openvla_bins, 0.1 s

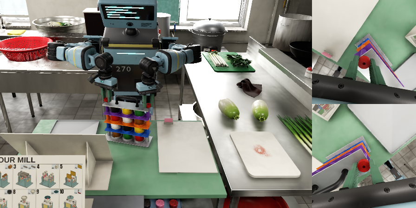R -257 -28 1395, -2 88 47, -87 -25 43, 26. L -40 4 1351, -3 88 48, -91 17 -38, 26. Base. Camera 1733, 3 -88 -47

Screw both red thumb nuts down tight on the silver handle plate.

127 128 128 127 167 150 46 128 128 128 126 167 149 46 128 128 128
